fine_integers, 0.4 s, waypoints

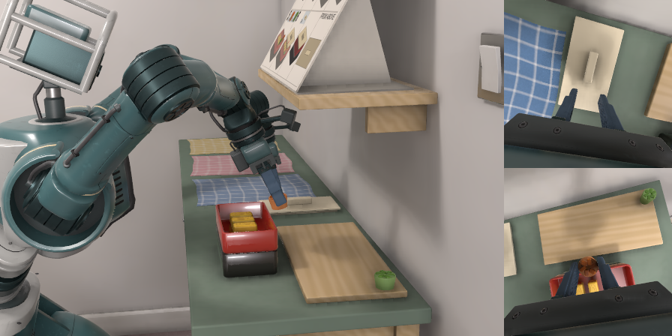R 436 -130 926, 41 -2 -91, -4 -100 0, 34. L 494 162 850, 25 -1 -97, -5 -100 0, 39. Base. Camera 193 -1305 1281, 16 96 -24, 99 -17 -2
43558,-13048,92564,30640,-593,6572,3436,49430,16213,85016,31082,-714,3984,3946,0,0,0

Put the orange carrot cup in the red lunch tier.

40254,-16667,92413,31052,-610,4610,3277,49422,16202,85017,31088,-714,3986,3946,-21,5,0
